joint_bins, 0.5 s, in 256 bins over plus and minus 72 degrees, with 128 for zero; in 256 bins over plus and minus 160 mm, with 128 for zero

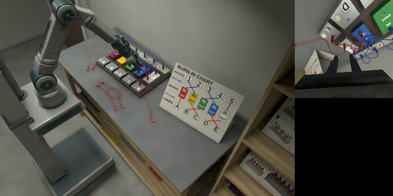R joints 10 27 -2 116 -55 16 79, 583 -167 163, 39 -33 -86, 65 76 0, 34. Torso joints 540. Base. Camera -138 -1042 1164, 44 49 -75, 74 -67 -1

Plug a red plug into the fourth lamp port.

182 123 172 114 189 162 19 78 129 128 128 128
